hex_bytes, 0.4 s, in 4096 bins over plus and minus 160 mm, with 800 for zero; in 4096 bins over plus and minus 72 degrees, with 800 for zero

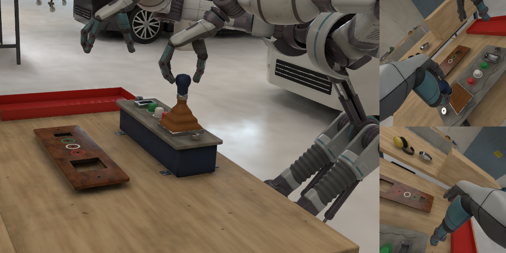R -241 315 1737, 0 100 0, -96 0 -30, 119, tips 21 -14 152, 30 130 154, 6 130 155. L 3 345 1517, 0 100 -2, 99 0 14, 52, tips 21 -21 153, 30 -94 155, 6 -94 154. Base. Camera 606, 2 31 95, 100 -6 0

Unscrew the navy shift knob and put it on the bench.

80080080080080080000080080080080080080080080080080081680680C807B518FF800800800800800800800800800800800800
